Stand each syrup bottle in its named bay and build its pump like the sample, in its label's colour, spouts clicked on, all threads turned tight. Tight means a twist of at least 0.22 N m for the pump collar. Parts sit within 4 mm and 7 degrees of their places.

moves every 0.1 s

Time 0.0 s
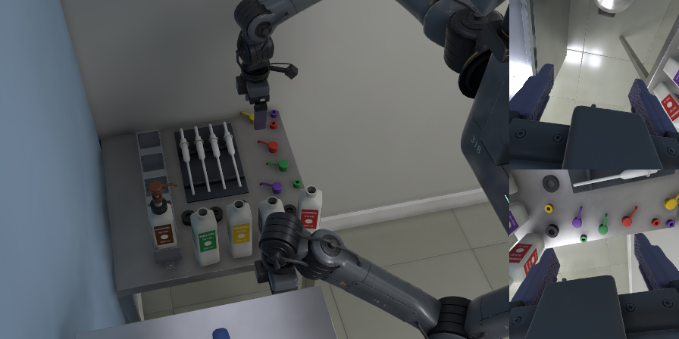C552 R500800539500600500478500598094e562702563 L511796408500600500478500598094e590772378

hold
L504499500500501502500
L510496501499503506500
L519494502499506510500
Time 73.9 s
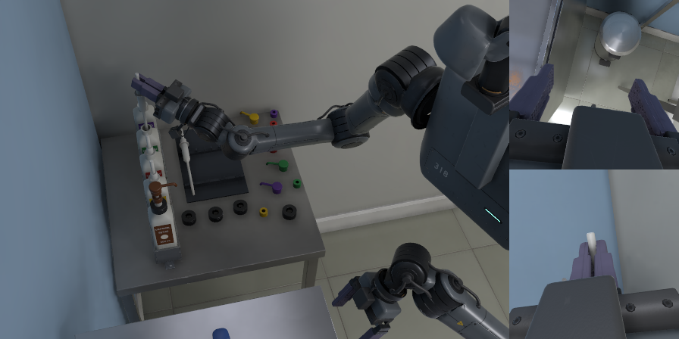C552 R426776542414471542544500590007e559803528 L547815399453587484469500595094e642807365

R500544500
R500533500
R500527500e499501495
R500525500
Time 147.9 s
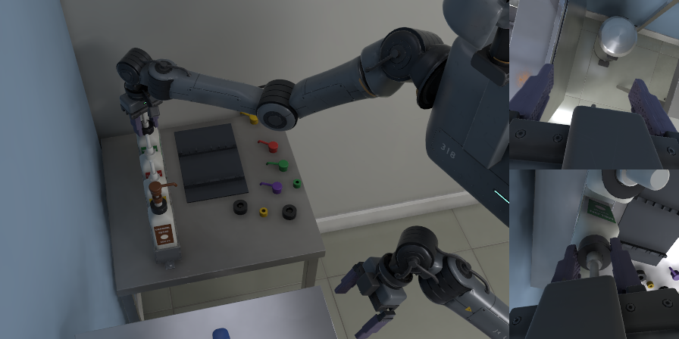C552 R428817541500600499583501556039e514766513 L547801399453587484469500595094e643792365

R499500500501558500500
R499500500500558500500
R500500501500558500500
R500500500500558500500
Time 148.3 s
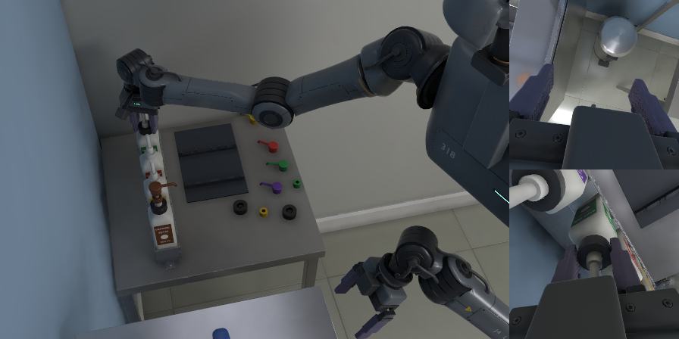C552 R428817541500600500596500471039e511763512 L547801399453587484469500595094e643792365

R500500500500558500500
R500500500500557500500
R500500500500557500500
R500500500500558500500
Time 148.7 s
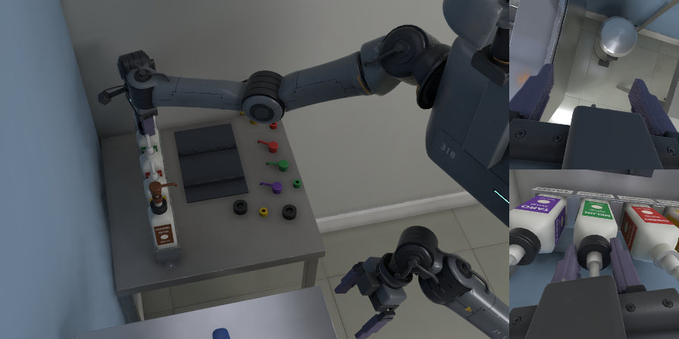C552 R428817541500600500538500407039e505756509 L547801399453587484469500595094e643792365

R499500500500558500500
R499500500500558500500e489481496
R500500500500558501500
R500500500500558501500
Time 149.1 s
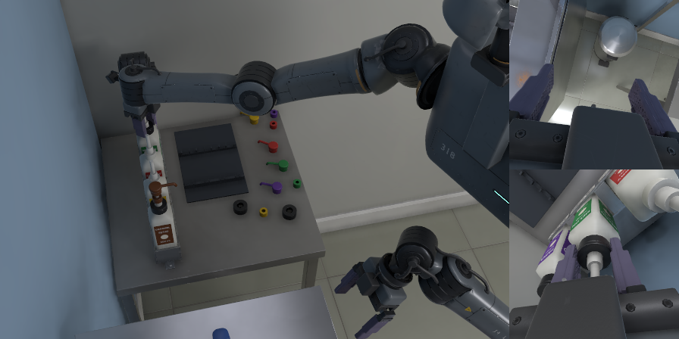C552 R428817541500600500452500412039e500747507 L547801399453587484469500595094e643792365

R499500500500558500500
R499500500500553500511
R500500500500533501500
R500500500500512501500
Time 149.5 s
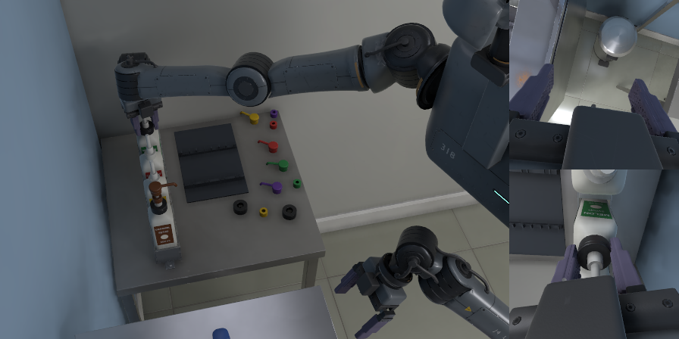C552 R428817541500600500410500457039e497741508 L547801399453587484469500595094e643792365

hold
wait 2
R500500500
hold
hold
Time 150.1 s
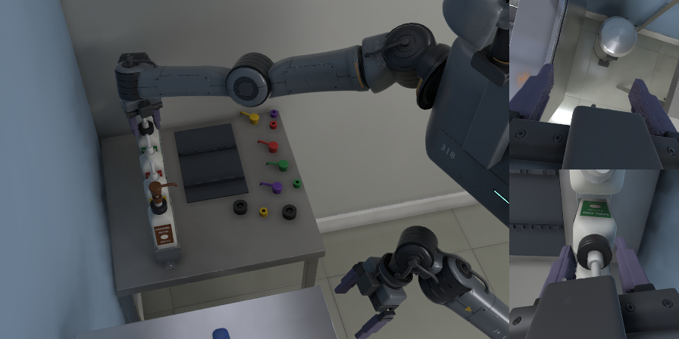C552 R428817541500600500409500458050e498741508 L547801399453587484469500595094e643792365

R500500500500477500500
R500500500500454500500e505512499
R500500500500446500500
R500500500500446500500
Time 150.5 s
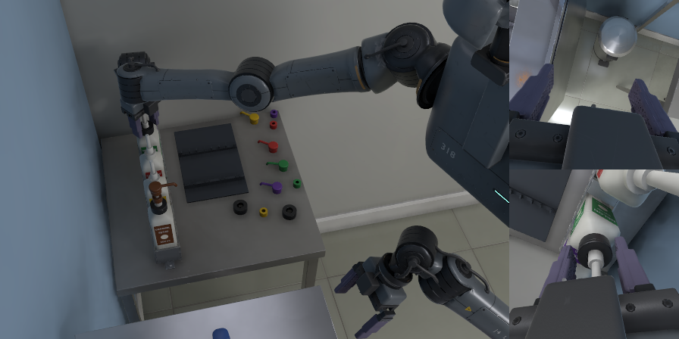C552 R428817541500600500445500417050e499745507 L547801399453587484469500595094e643792365

R500500500500447500500e508518502
R500500500500446500500
R500501500500446500500
R500500500500447500500e513521506
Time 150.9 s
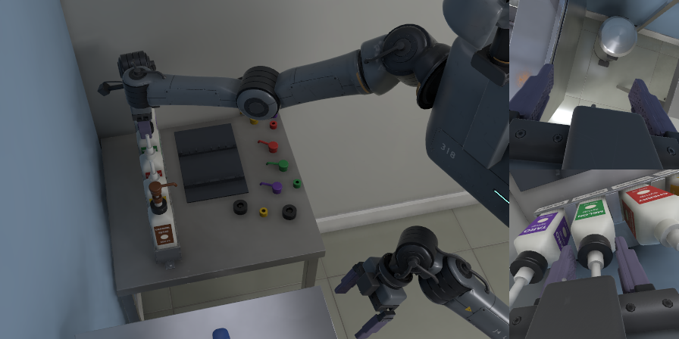C552 R428817541500600500524500403050e503753508 L547801399453587484469500595094e643792365

R500500500500446500500
R501500500500446500500
R500500500500447500500
R499500500500447500500
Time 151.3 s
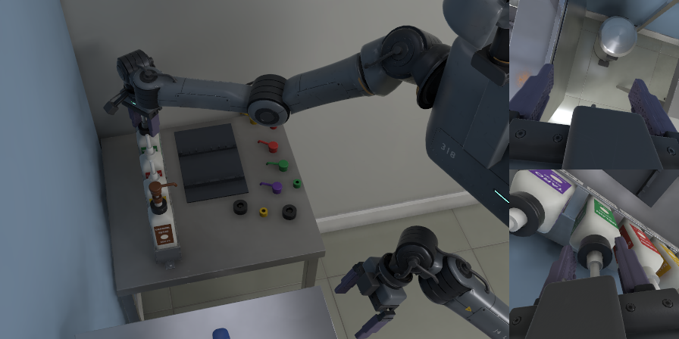C552 R428817541500600501587500452050e509761511 L547801399453587485469500595094e643792365

R500500500499447500500
R500500501499447500500
R500500501500447501500
R500500500500450501483
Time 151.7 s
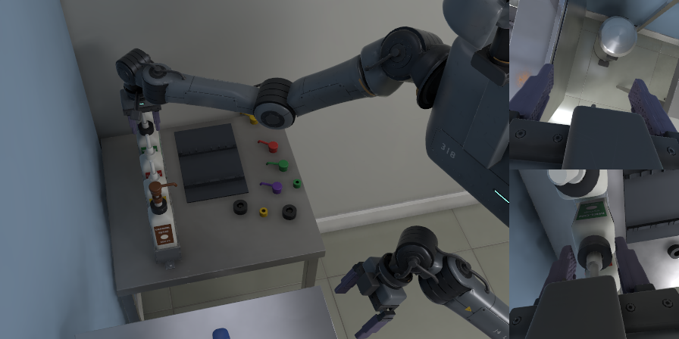C552 R428817541500600500595500531050e512765513 L547801399453587485469500595094e643792365

R500501500500469500500
hold
hold
hold
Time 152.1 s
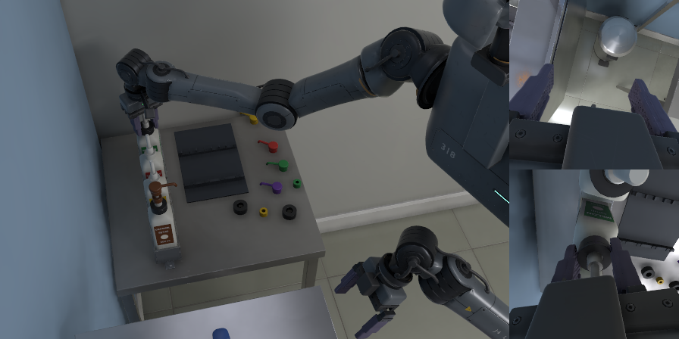C552 R428817541500600500583500555039e513766513 L547801399453587484469500595094e643792365

hold
R500499499500500500492
hold
R500500500
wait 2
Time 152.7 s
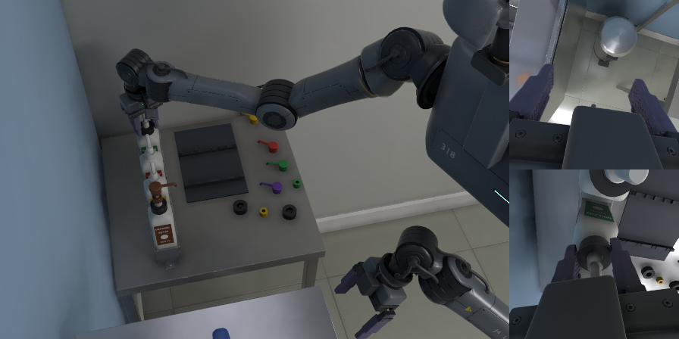C552 R428817541500600500583500556039e513766513 L547801399453587484469500595094e643792365

R499500500500522500500
R499500500500544500500
R500499500500552501500
R500499500500552501500
